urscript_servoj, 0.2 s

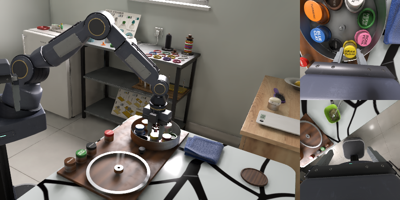R joints -27 39 21 74 -27 86 52, 444 44 328, 0 0 -100, 0 -100 0, 110. L joints 40 40 -18 76 -1 50 -112, 375 609 64, 0 0 -100, 87 50 0, 39. Torso joints 494. Base. Camera 1133 45 655, -75 52 -42, 53 84 9
servoj([-0.4778, 0.6756, 0.3644, 1.2841, -0.4690, 1.4936, 0.8992]) # right
rq_move(0) # right
servoj([0.6974, 0.6963, -0.3152, 1.3227, -0.0094, 0.8648, -1.9602]) # left
rq_move(165) # left
set_torso([0.494])
set_base([0.000, 0.000, 0.0000])

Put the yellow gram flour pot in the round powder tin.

servoj([0.7010, 0.7065, -0.3129, 1.3223, -0.0082, 0.8539, -1.9603]) # left
rq_move(176) # left
